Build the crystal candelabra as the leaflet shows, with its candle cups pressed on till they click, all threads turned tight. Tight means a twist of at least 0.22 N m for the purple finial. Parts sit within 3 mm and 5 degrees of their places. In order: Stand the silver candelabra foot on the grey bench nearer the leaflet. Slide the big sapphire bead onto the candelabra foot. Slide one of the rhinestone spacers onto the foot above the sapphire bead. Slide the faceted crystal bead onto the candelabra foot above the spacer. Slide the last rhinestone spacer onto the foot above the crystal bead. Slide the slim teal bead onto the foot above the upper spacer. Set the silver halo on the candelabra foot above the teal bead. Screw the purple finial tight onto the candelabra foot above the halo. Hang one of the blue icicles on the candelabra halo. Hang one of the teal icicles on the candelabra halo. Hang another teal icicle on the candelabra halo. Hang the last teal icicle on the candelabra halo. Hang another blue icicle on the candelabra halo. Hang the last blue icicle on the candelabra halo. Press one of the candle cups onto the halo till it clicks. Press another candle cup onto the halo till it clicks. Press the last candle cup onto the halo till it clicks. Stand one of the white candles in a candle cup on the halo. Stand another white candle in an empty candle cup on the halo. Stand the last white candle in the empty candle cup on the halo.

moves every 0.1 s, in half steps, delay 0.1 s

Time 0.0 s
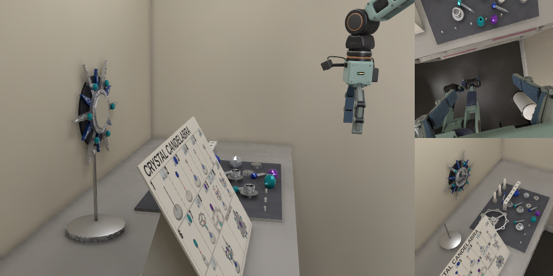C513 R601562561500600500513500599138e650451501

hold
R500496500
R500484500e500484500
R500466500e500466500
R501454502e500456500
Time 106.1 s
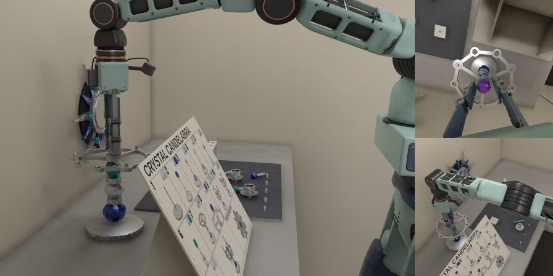C513 R449562504500600500534500406044e536481492

R498500501500406500500
R500500500500398500500
R500500500500396500500
R501500502500398500500
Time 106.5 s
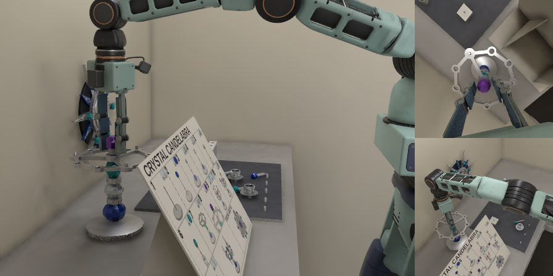C513 R449562504500600500582500443044e536480494

R500500500500398500500
R500500500500396500500
R500498500500398500500
R500498500500398500500
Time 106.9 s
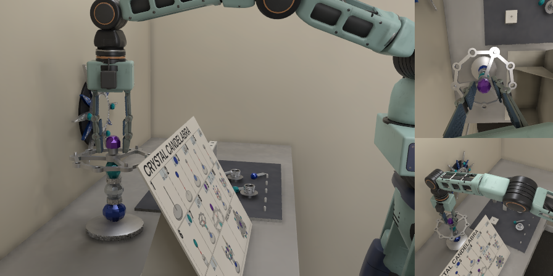C513 R449562504500600500598500518044e536479496

R500500500500396500500
R501500502500398500500
R500500500502398499500
R500500500502396499500
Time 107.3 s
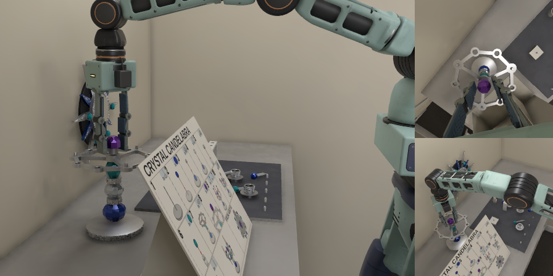C513 R449562504500600500558500581044e536477499

R500502500500400500500e498500505
R500500500499398498500
R500500500499396498500
R501500502500398500500
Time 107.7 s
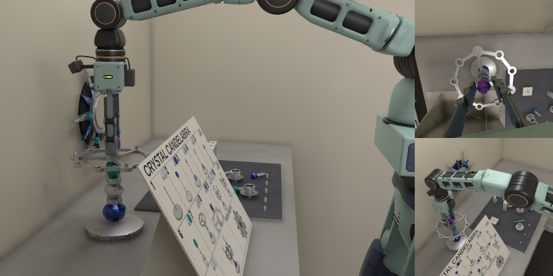C513 R449562504500600501482499598044e536478501

R500500500500396500500
R500498500500398500500
R500500500500400500500
R500500500500398500500
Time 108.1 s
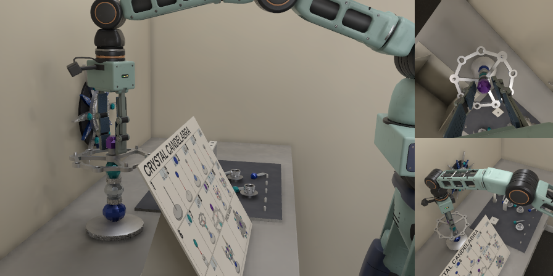C513 R449562504500600501418500557044e536478504

R500500500500396500500
R500500500500396500500
R500500500500396500500
R500500500500398500500
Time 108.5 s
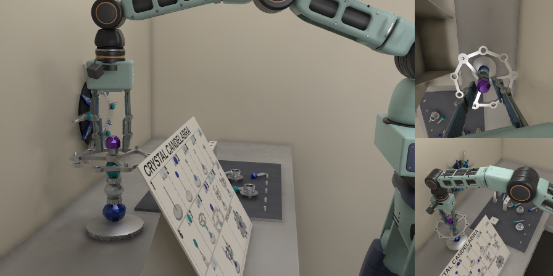C513 R449562504500600501402500483044e536477507

R500500500500398500500
R500500500500398500500
R500500500500420500500
R500500500500460500500
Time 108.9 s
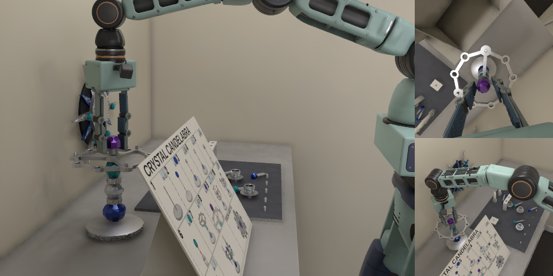C513 R449562504500600501442501418044e536477509

hold
hold
R500500500500502500477
hold
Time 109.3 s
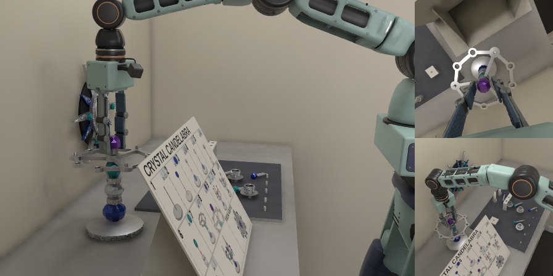C513 R449562504500600501457501409044e536477510

hold
hold
hold
hold
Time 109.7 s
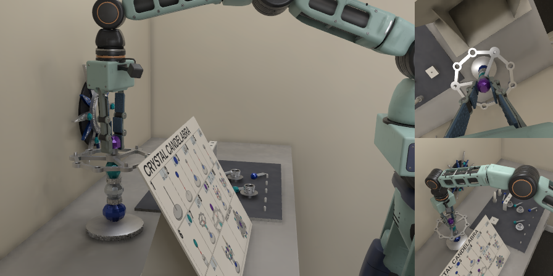C513 R449562504500600501457501410030e536477510

hold
hold
R500500500500544500500
R500500500500588500500
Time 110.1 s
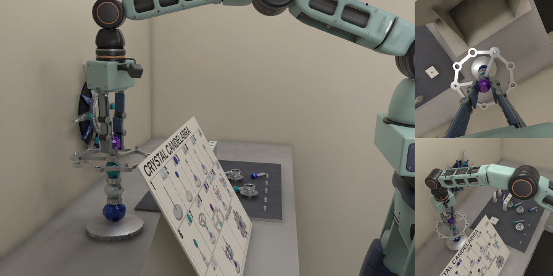C513 R449562505500600501454501411029e536477510

R500500500500602500500
R500500500500602500500
R499500498500604500500
R499500498500604500500
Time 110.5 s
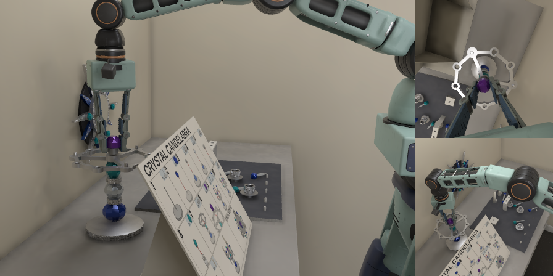C513 R449562505500600501405501469029e536477508

R499502498500604500500
R499502498500602500500
R499502498501602502500e501496481
R499502498501604502500
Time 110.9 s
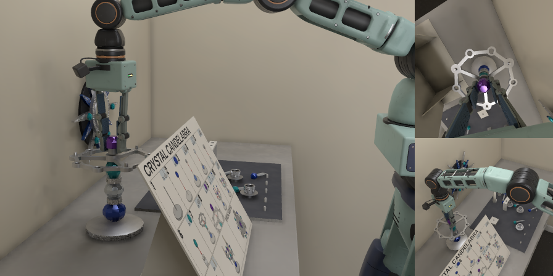C513 R450562505501600501411500545029e536478505

R497502499501604502500
R497502499501604502500
R497502499501604502500
R497502499501604502500
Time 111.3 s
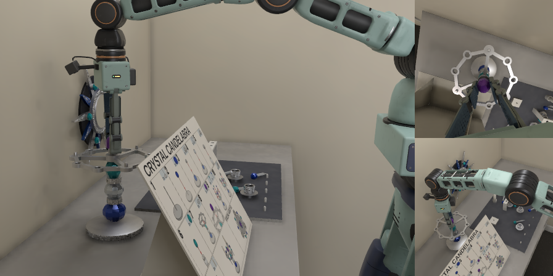C513 R450562505501600500469500595029e536478502

R497502499501602502500
R497502499501602502500
R497502499503604501500
R497502499503604501500
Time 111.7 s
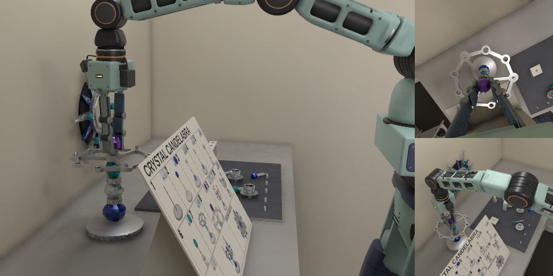C513 R450562504500600500545500589029e536478500

R498502501502604499500
R498502501502604499500
R498502501502604499500
R498502501502602499500
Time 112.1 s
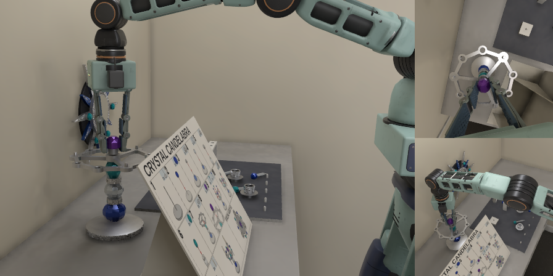C513 R450562504500600500595500530029e536478497

R498502501502602499500
R498502501502604499500
R500502500502602499500e498510483
R500502500502602499500
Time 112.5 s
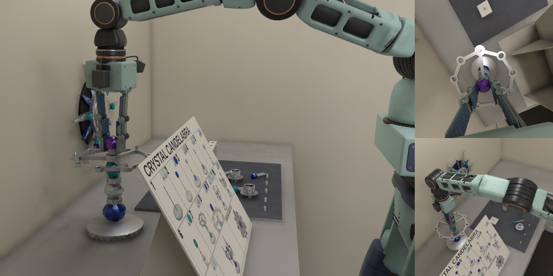C513 R449562504500600500589500454029e536479495

R500502500502602499500
R500502500500596500500
R500502500500562500500
hold
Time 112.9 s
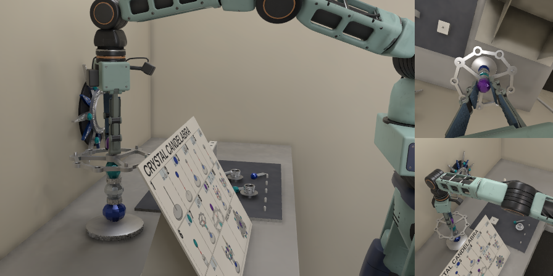C513 R449562504500600501537501407029e536480492

hold
hold
R500502500499500498514
hold
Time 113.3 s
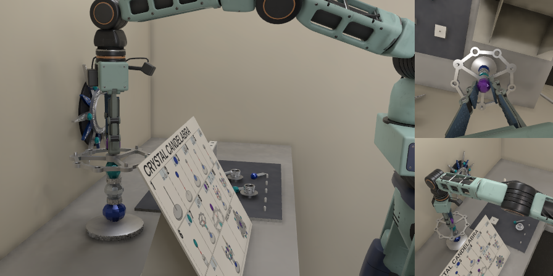C513 R449562504500600501533501406030e536480492

hold
hold
R501500502500476500500
R500500500500434500500
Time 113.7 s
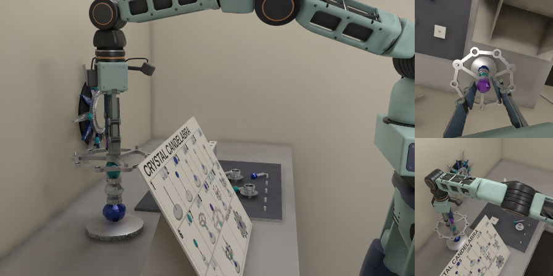C513 R449562504501600500536500407044e535481492

R500500500500408500500
R500498500501398502500
R499498503500396500500
R500500500500396500500
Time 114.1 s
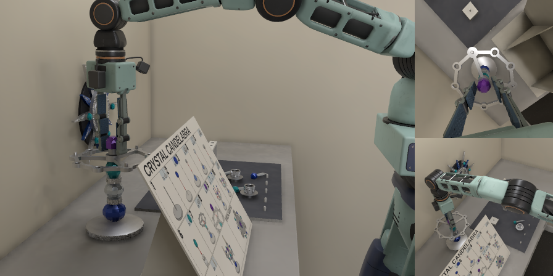C513 R449562504500600501587500451044e536480494

R500502500500396500500
R500500500500398500500
R500498500500400500500
R500500500500400500500e499498503
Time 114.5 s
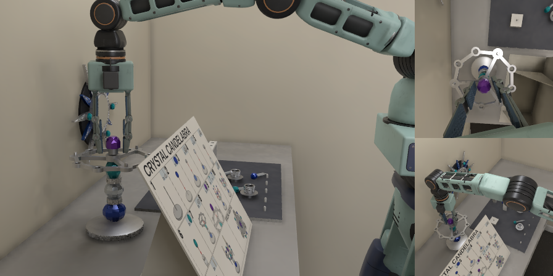C513 R449562504500600501596500527044e536479497

R500500500500398500500
R500500500500396500500
R501498502500396500500
R500500500502398499500
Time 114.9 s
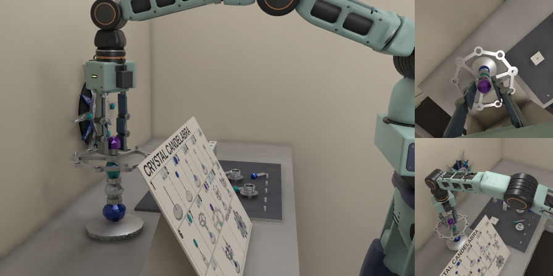C513 R449562505500600500548500588044e536478498

R500500500502400499500
R500502500499396498500
R500500500499396498500
R500500500500398500500
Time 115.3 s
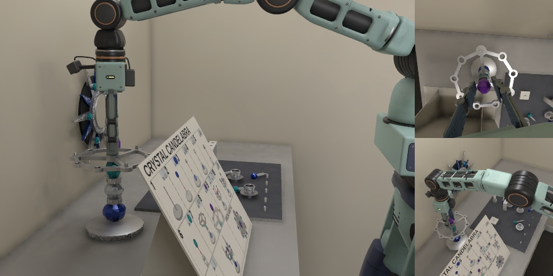C513 R449562504500600500473500596044e536478501

R500500500500396500500
R500500500500398500500
R501500502500396500500
R500500500500398500500
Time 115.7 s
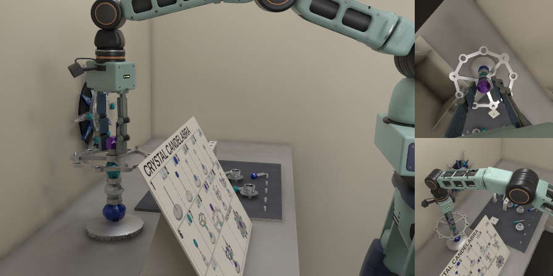C513 R449562504500600501413500549044e536477504

R500500500500398500500
R500500500500396500500
R500500500500398500500
R500500500500398500500
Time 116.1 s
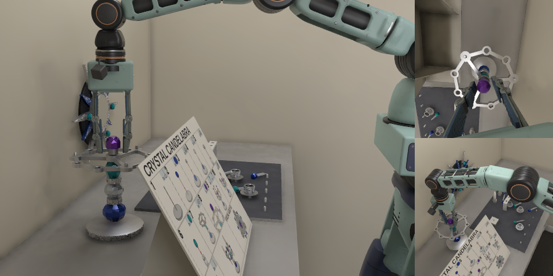C513 R449562504500600500404500472044e536477507

R500500500500398500500
R500500500500396500500
R500500500500422500500
R500500500500464500500
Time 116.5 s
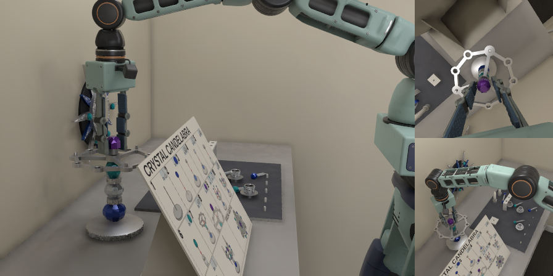C513 R449562505500600501449501414044e536477510

hold
hold
R500500500500500500478
hold
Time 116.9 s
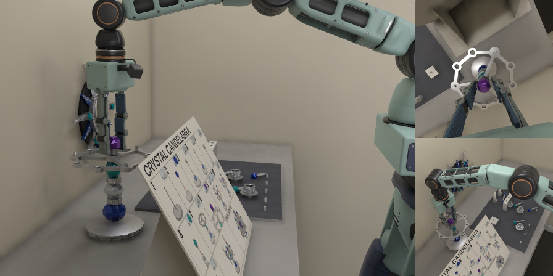C513 R449562504500600501457501410044e536478510

hold
hold
hold
hold
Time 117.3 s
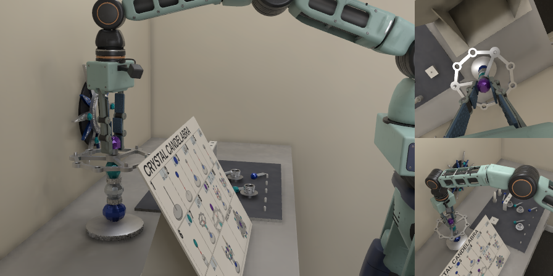C513 R449562504500600501458501409030e536478510

hold
hold
R500500500500544500500
R500500500500588500490
R500500500500602500500
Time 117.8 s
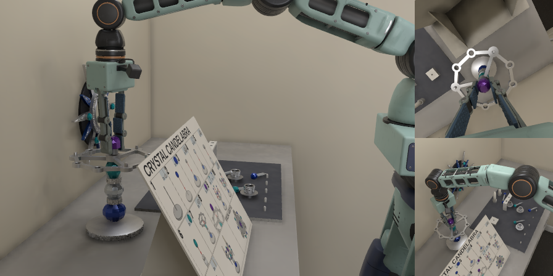C513 R449562505500600501445501416029e536478510

R499500498500602500500
R499500498500602500500
R499500498500602500500
R499500498500604500500e500500479
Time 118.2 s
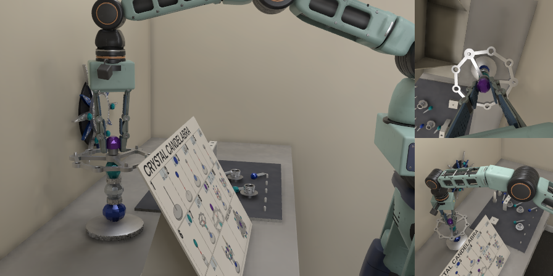C513 R449562505500600501402501478029e536477507

R499500498500604500500
R499502498500602500500
R499502498500602500500
R497502499500604500500
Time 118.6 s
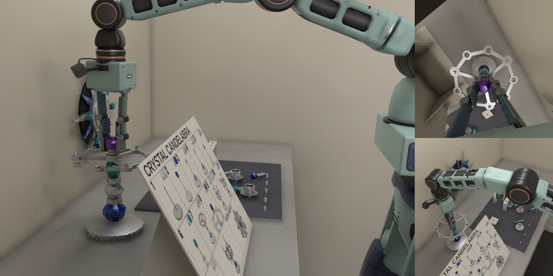C513 R450562505501600500416500553029e536477504

R497502499500604500500
R497502499501602502500
R497502499501602502500
R497502499500602500500
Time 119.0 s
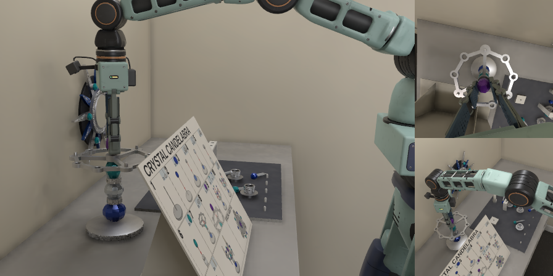C513 R450562505500600500479500598029e536477501

R497502499500604500500
R497502499500604500500
R498502501500602500500
R498502501502604499500
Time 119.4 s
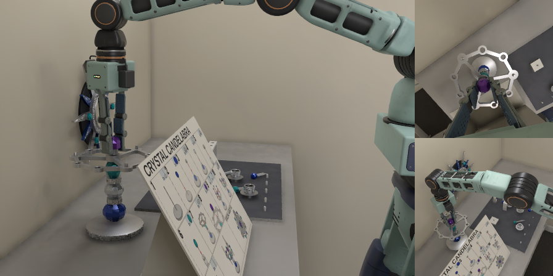C513 R450562504500600500554500584029e536478499

R498502501502604499500
R498502501502602499500
R498502501502602499500
R498502501502604499500
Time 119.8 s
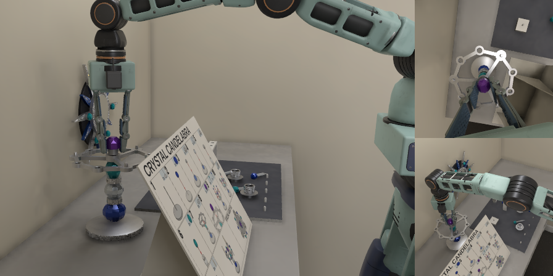C513 R450562504500600500598500522029e536479496

R498502501502602499500
R498502501502604499500
R500502500500604500500
R500502500500604500500e499508485
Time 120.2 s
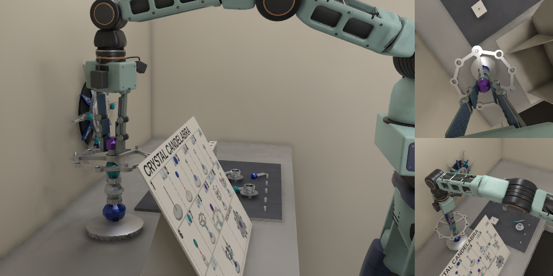C513 R449562504500600500584500446029e536480494

R500502500500596500500
R500502500500562500500
hold
hold
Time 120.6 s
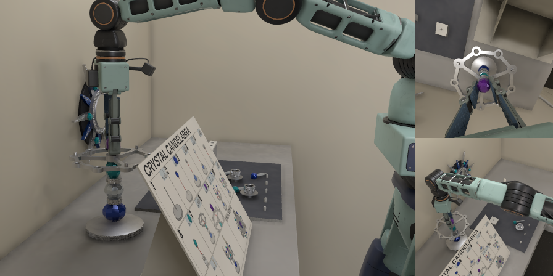C513 R449562504500600500535501406029e536481492

hold
R500502500500500500515
hold
hold
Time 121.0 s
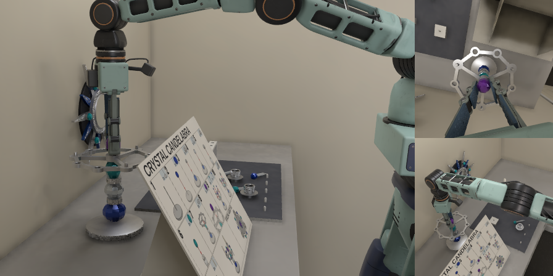C513 R449562504500600500534500406034e536481492

hold
R500498500500478500500
R500500500500436500500
R500500500500406500500
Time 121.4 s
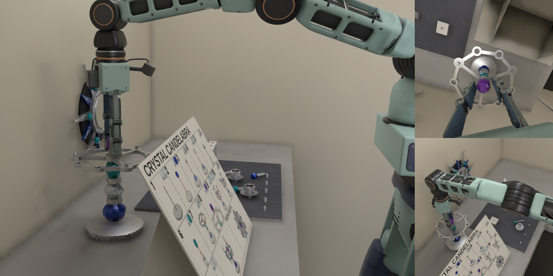C513 R449562504500600501546500411044e536481492

R501500502500398500500
R501498502500398500500
R500500500500398500500
R499500498500398500500
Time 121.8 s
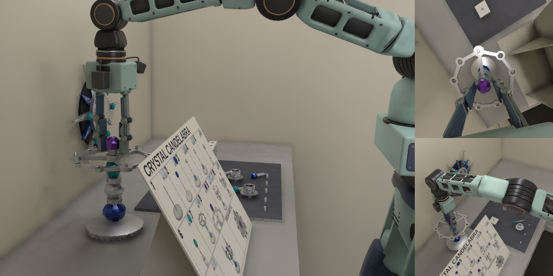C513 R449562505500600500595500469044e536479494

R498500501500398500500
R499498503500398500500
R500500500500396500500
R500500500500396500500
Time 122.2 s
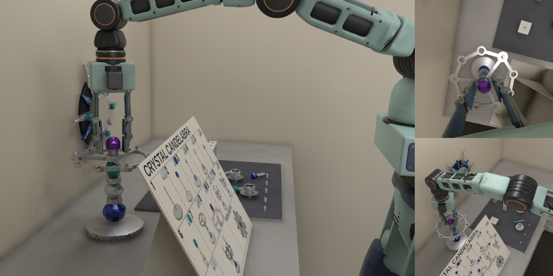C513 R449562505500600500589500545044e536478497

R500500500502396499500e498502505
R500500500502398499500
R502502499499396498500
R501500502499398498500
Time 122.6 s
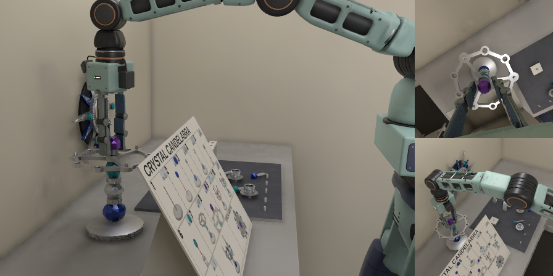C513 R449562504500600501531499595044e536478499

R501500502500398500500
R499500498500398500500
R500500500500398500500
R500500500500396500500
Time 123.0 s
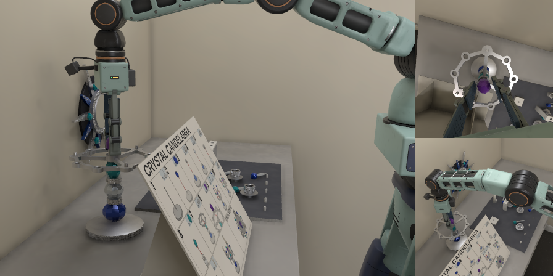C513 R449562504500600501455499589044e536478502

R500500500500396500500
R500500500500398500500
R500500500500398500500
R500500500500398500500
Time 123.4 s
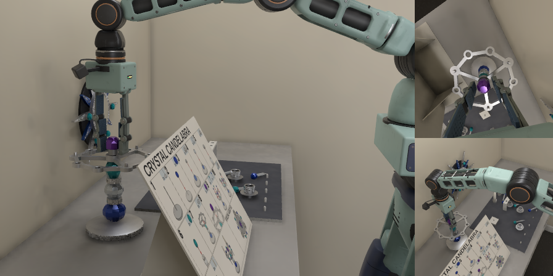C513 R449563504500600501405500531044e536477505

R500498500500398500500
R500500500500420500500
R500500500500462500500
hold
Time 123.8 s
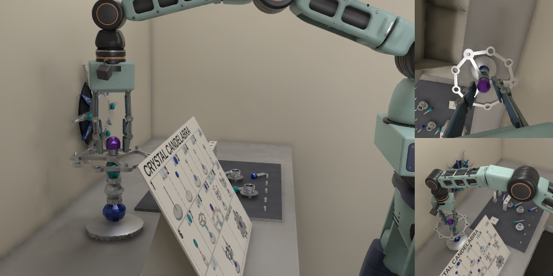C513 R449562504500600500405500468044e536477507

hold
R500500500500502500477
hold
hold
